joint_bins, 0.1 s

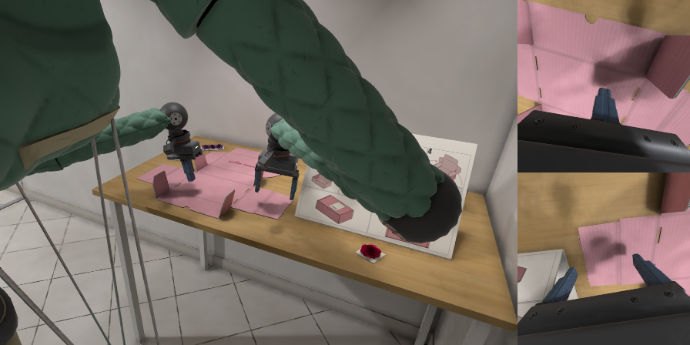R joints 24 42 -52 107 46 -86 41, 617 -221 54, 0 5 -100, -13 99 5, 100. L joints 9 21 -35 109 30 -92 41, 584 68 48, 5 -21 -98, 0 98 -21, 0. Torso joints 911. Base. Camera -229 -554 562, 82 38 -44, 43 -90 3

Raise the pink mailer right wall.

127 127 127 125 127 130 127 232 128 128 128 126 128 130 127 0 128 128 128 128
